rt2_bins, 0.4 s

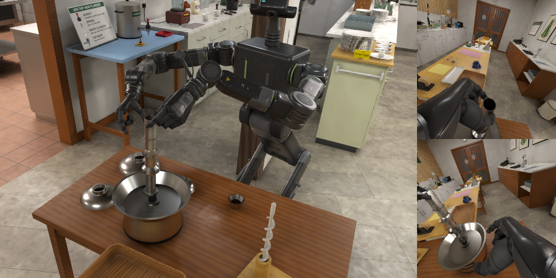R 631 -125 274, 6 76 -64, 100 -9 0, 49, tips 15 3 125, 15 91 125, 7 44 74, -10 40 66, -21 39 59. L 713 64 398, 49 -58 -65, -77 -64 0, 17, tips 14 -24 124, 15 -67 125, 6 -45 62, -10 -43 56, -22 -42 51. Base. Camera 1257 768 856, -65 -57 -50, -68 73 5

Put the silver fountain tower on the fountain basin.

0 128 128 128 128 128 128 124 128 128 128 128 128 128 128 128 128 128 128 128 128 128 128 129 128 122 128 128 128 250 128 128 128 128 128 128 128 128 128 128 128 128 128 128 128 128 128 128
